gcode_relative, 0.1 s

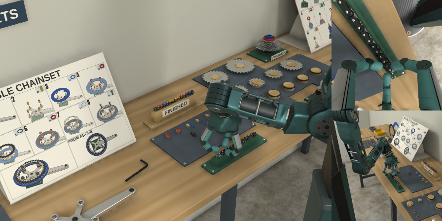R 178 306 30, 0 0 -100, -95 30 0, 23, tips 0 -20 136, 17 10 137, -17 10 137. Base. Camera -808 364 843, 82 9 -56, 9 -100 -3

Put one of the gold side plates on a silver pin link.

G91 G1 X3.5 Y-0.1 Z2.6 A0.0 B0.0 C-0.5 S22.5
